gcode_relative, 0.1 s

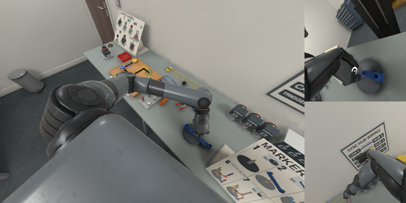R 493 -276 500, 59 67 -45, 70 -70 -12, 96, tips 17 -13 122, 29 106 123, 6 107 125, -18 107 121. L 387 -52 72, 12 -18 -98, 83 55 0, 19, tips 16 -27 123, 25 -63 125, 6 -62 124, -14 -43 56. Base. Head 37 57. Camera 105 42 636, 43 33 -84, 61 -79 0

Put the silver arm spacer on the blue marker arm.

T2 G91 G1 X-0.5 Y0.7 Z-4.2 A0.0 B0.0 C0.0 S4.3
